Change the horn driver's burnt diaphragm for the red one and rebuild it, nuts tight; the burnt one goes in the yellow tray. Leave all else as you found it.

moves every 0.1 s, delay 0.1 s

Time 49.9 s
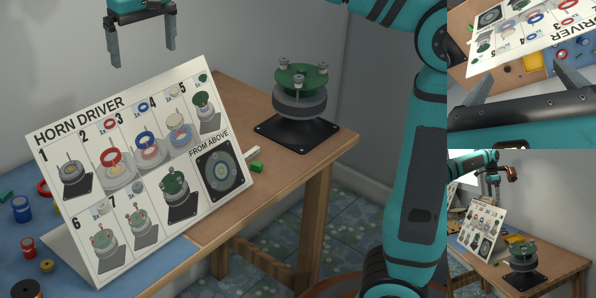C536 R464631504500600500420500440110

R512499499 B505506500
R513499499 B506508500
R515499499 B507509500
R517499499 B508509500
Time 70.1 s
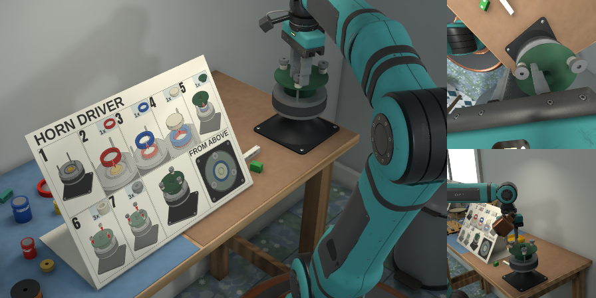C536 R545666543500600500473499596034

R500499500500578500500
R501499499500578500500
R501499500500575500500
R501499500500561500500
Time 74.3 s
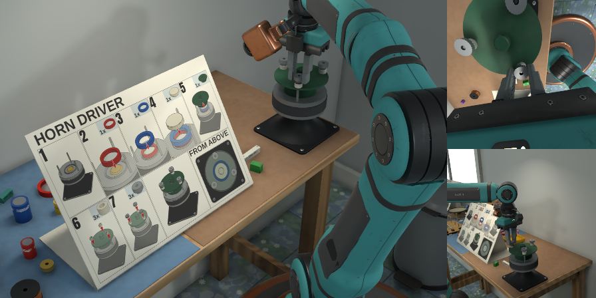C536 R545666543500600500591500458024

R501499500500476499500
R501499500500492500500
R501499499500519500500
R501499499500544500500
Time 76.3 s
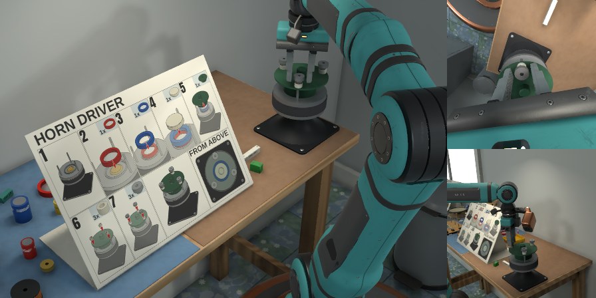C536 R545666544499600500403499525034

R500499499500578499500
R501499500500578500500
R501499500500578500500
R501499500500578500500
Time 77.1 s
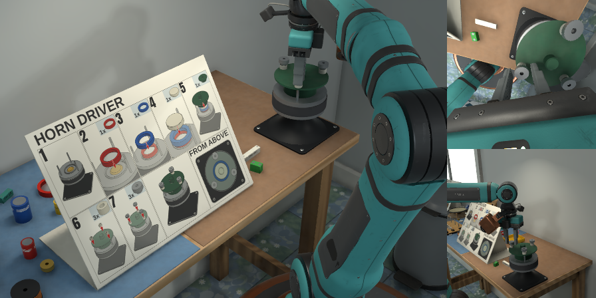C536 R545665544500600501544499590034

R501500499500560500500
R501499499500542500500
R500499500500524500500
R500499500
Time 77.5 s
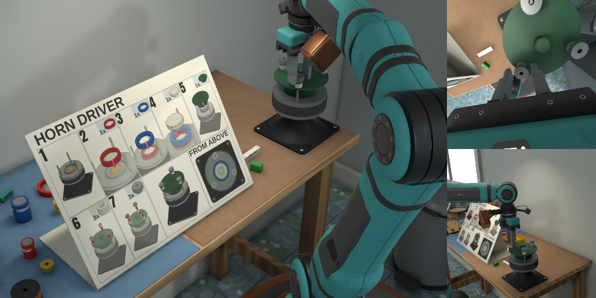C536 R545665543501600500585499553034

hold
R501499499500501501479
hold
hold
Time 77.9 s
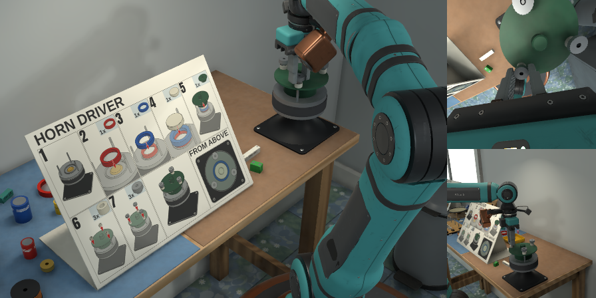C536 R545665544500600500587500550024

hold
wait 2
R500499499500476500500
R500499499500453500500
R500499499500434500500
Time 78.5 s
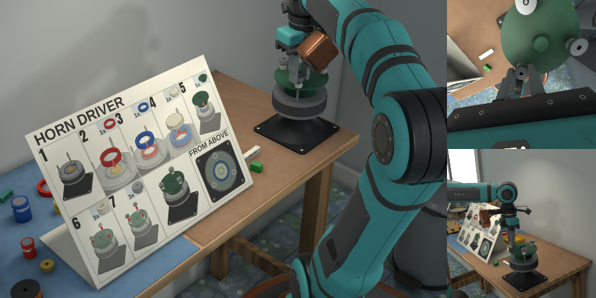C536 R545665544500600500581500559023

R500499499499426500500
R500499499499423500500
R500499499500422500500
R500499499500421500500
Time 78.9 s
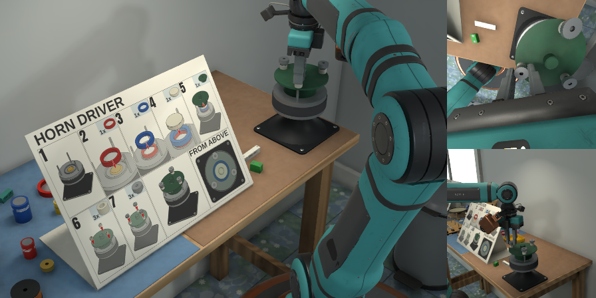C536 R545665544500600500518500598023

R500499499500421500500
R500499499500421500500
R500499499500421500500
R500499499500421500500
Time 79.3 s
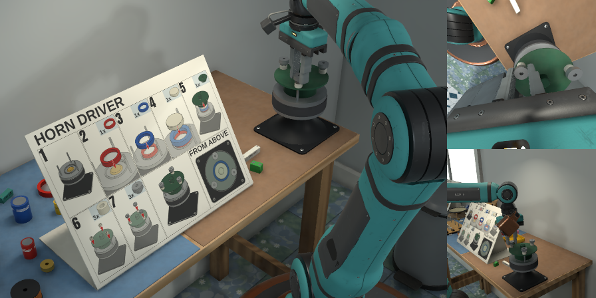C536 R545665544500600500439500579023

R500499499500421500500
R501499498500421500500
R501499498500421500500
R501499498500421500500
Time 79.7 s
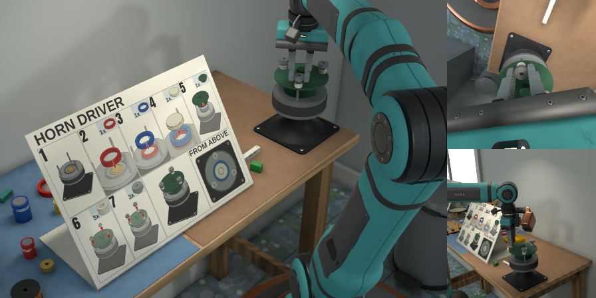C536 R545665544500600500400500507023

R501499498500421500500
R501499498500421500500
R501499498500421500500
R501499499500421500500
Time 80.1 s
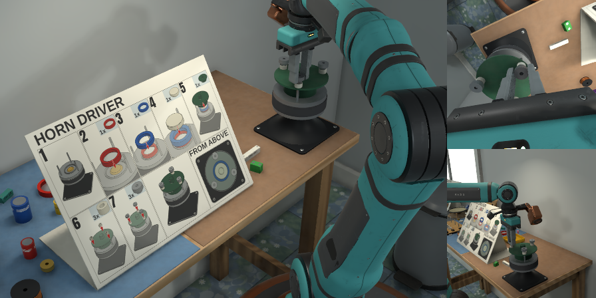C536 R545665544500600500428500431023

R501499499500421500500
R501499499500421500500
R501499499500421500500
R501499499500422500500
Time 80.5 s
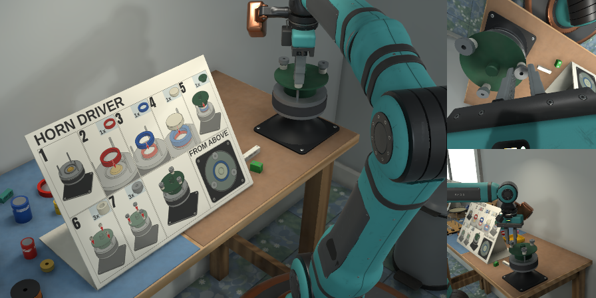C536 R545665544500600500504500400023

R501499499500422500500
R501499499500422500500
R501499499500425500500
R501499499500439500500
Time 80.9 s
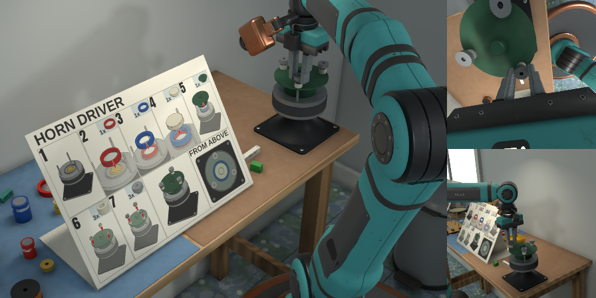C536 R545665544500600500576500436023

R501499499500457500510
R501499499500476500500
hold
hold
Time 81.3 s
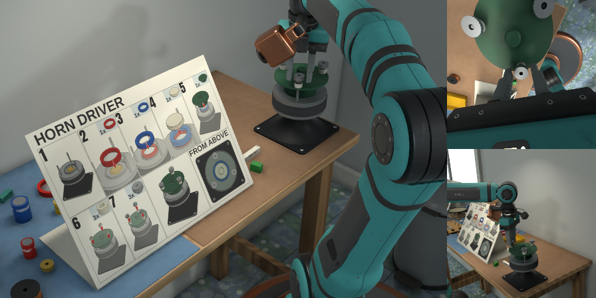C536 R545665543500600500597500477033

R501500500500503500500
R500500500500522500500
R500499500500544500500
R500499500500562500500
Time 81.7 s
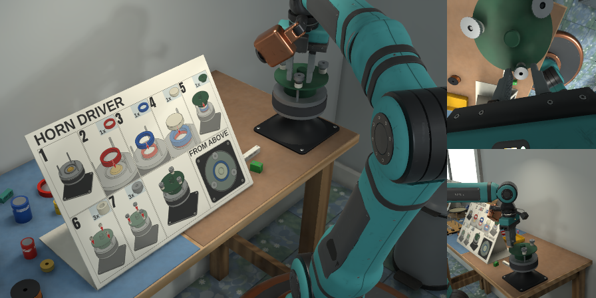C536 R545665543500600500595500468033

R501499499500572500500
R501499499500575500500
R501499499500576500500
R500499499501576500500
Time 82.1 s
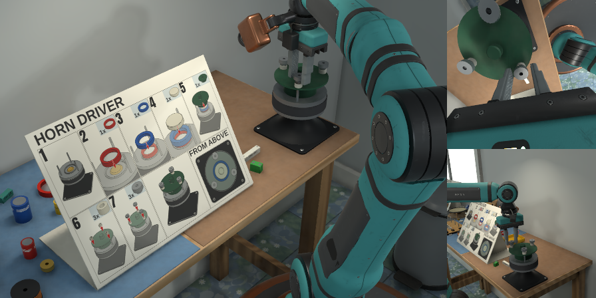C536 R545665543500600500549499413033

R500499500501576500500
R500499499501576500500
R501500500501576500500
R501500499500576500500
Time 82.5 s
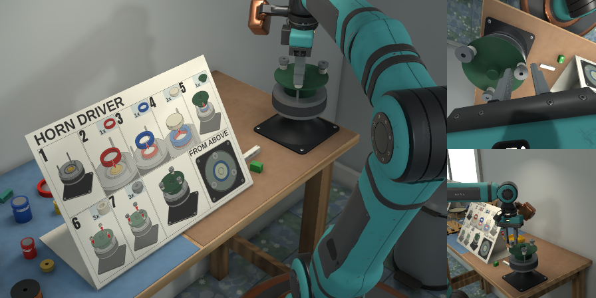C536 R545665543500600500460500408033

R501500499500576500500
R500499499500576500500
R500499500501576500500
R500499500501576499500
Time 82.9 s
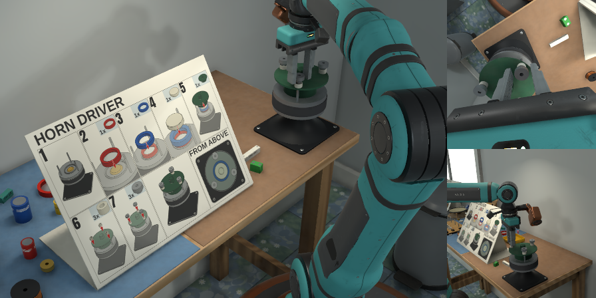C536 R545665543499600499410499456033

R500499500500576499500
R501499500500577500500
R501499500500574500500
R501499499500559500500
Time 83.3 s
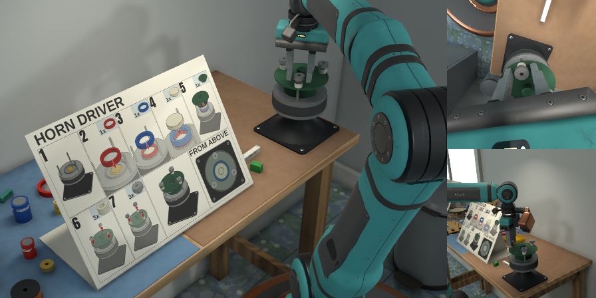C536 R545665544499600500407500535033

R500499499500542499500
R500500499500523499500
hold
R500500500500504500500
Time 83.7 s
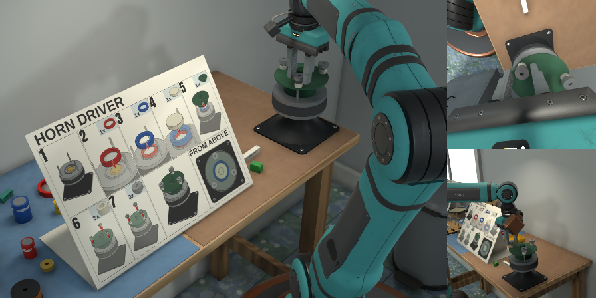C536 R545665543500600500432500573033

R501499500500501500479
hold
hold
R501499499
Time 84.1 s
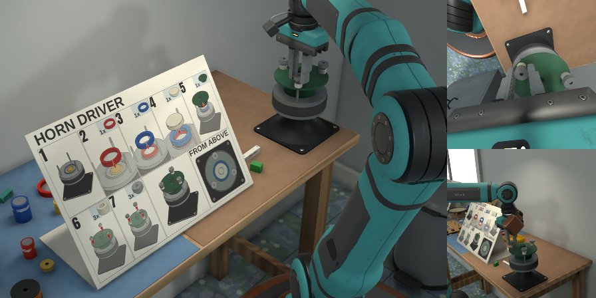C536 R545665544500600500433500574023

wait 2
R501499499500477500500
R501499499500455500500
R501498499500436500500
R501498499500428500500
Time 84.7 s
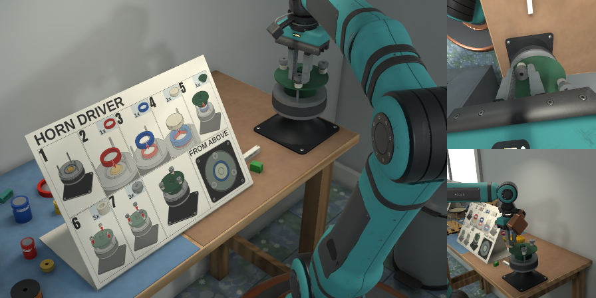C536 R545665544500600500417500555023

R501498499500425500500
R501498499499424500500
R501498499499424500500
R501497499499423500500
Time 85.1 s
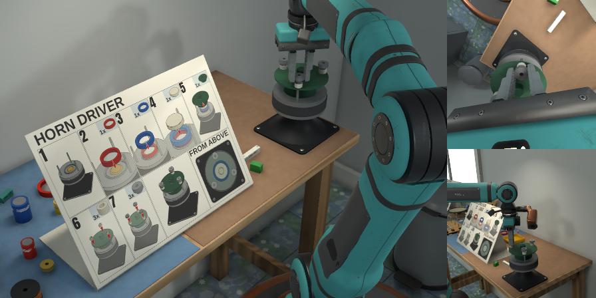C536 R545665544500600500402500479023

R501497499500423500500
R501497499500424500500
R501497499499424500500
R500497499499424500500
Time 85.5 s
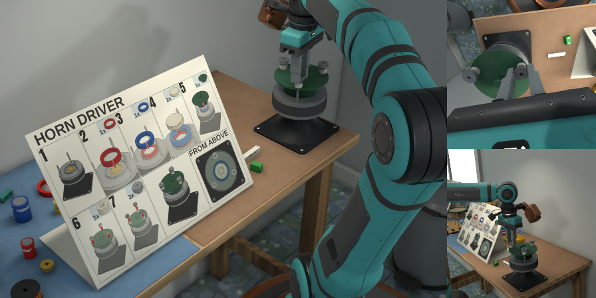C536 R545665544500600500457500410023

R500497499499424500500
R500496499499424500500
R500496499499424500500
R500496499499424500500
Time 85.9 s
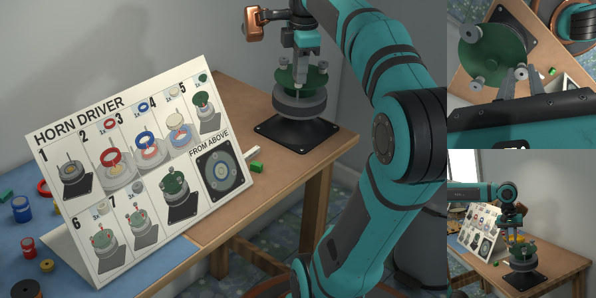C536 R545665544500600501536500407023

R501496499499423500500
R501496499499426500500
R501495499499441499500
R501495499499458499500
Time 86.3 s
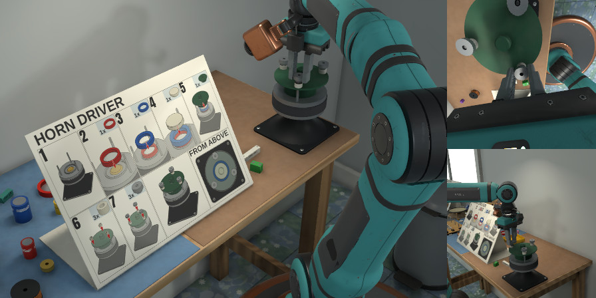C536 R545665544500600501588501452023

hold
R500499499500489500500
hold
hold
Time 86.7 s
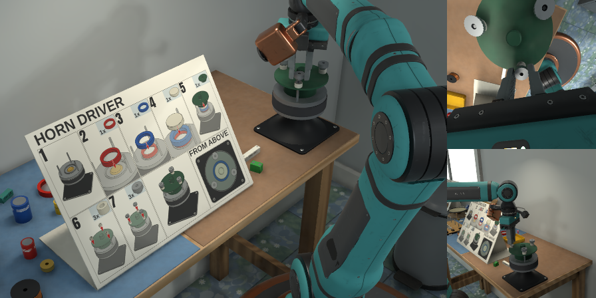C536 R545664544500600500597500478023

hold
hold
R501494499
R500487500500501500500
R495480503500507500500
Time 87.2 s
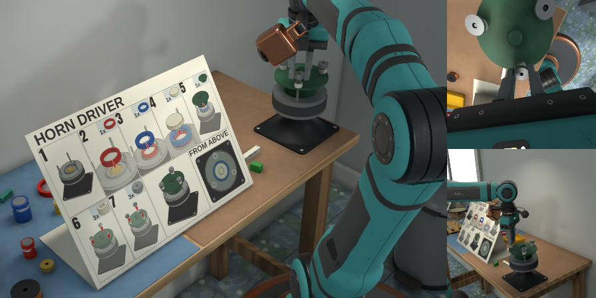C536 R545663544500600500598500478023

R487478509500516500500
R474483518500531500500
R462489526500545500500
R453495531500555501500
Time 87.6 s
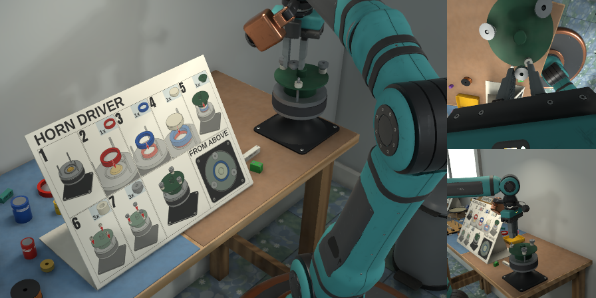C536 R541658547501600500591499460023

R449498534500561501500
R447501536501563501500
R446504537501565501500
R444512537501566501500
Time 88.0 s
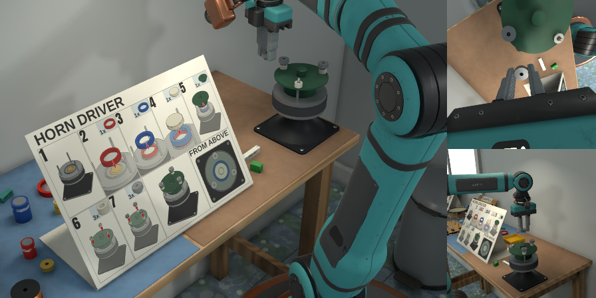C536 R525657557501600499550499413023

R444526537501567501500
R444541537501567501500
R445559537501566501500
R448573534501561500500
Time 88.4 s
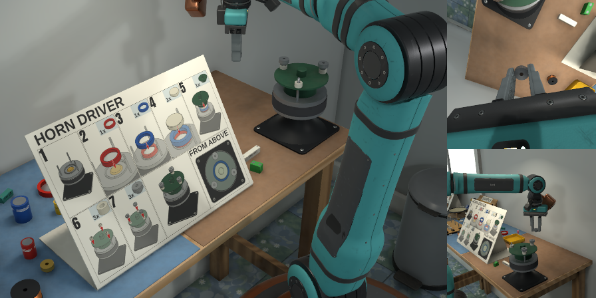C536 R506668571500600499472499404023

R458582527501550500500
R470584519501536500500
R484579510501521501500
R493568504
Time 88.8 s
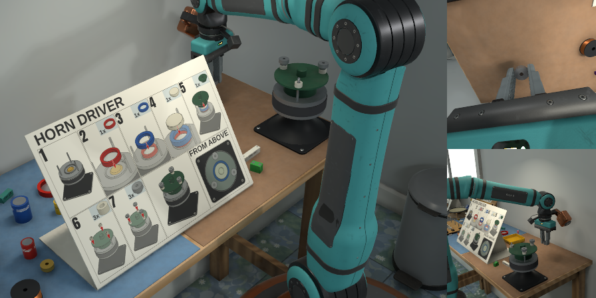C536 R496690578501600499435500424023

R498551500501504501500
R500534499
R500518499
hold
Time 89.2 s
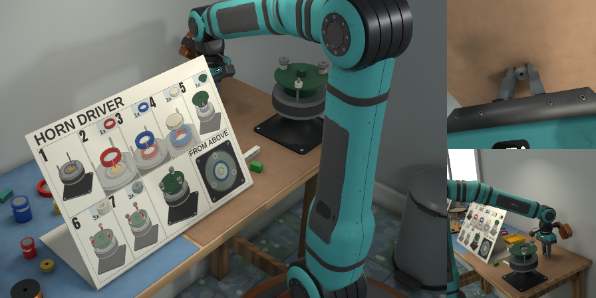C536 R495706579500600500430500428023

hold
hold
hold
R501499499500500500513
hold
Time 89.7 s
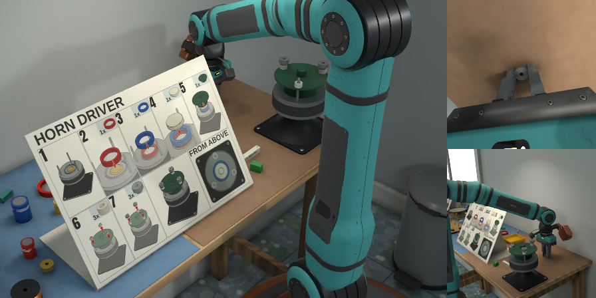C536 R495707579500600500430500428023

hold
R500499499
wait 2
R500490500
R501479499500501500500
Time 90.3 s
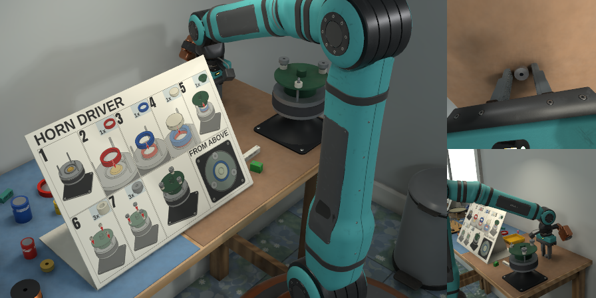C536 R495707579500600500430500428036

R505459498500507500500
R511442497500516500500
R521428494500532500500
R531420491500547500500
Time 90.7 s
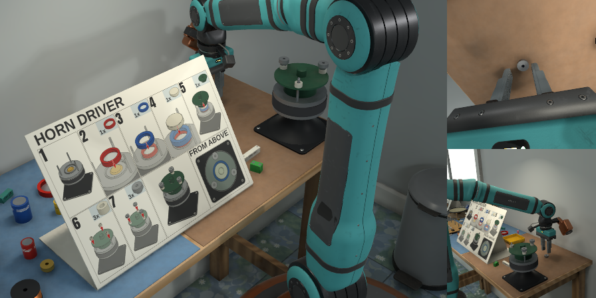C536 R497692578500600500421500438036

R539417489500559500500
R544418487500566500500
R546428487500570499500
R547443487500571499500
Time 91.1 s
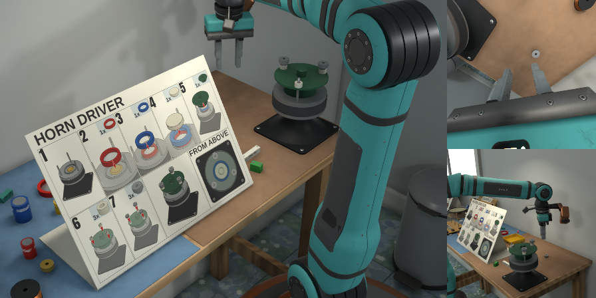C536 R507671575499600500401499490036

R547462487500572499500
R547479487500572499500
R547490486499572499500
R547497486499572499500
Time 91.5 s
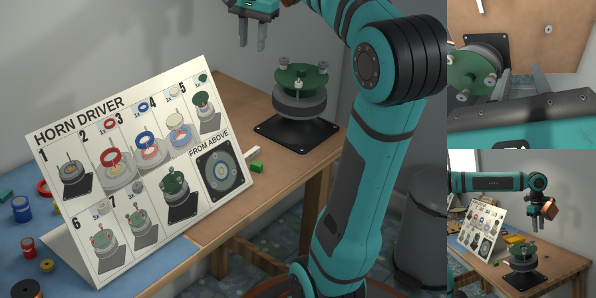C536 R523658571499600500427499569036

R548499487499572499500
R548500487500573499500
R548500487500573499500
R547500487500572499500
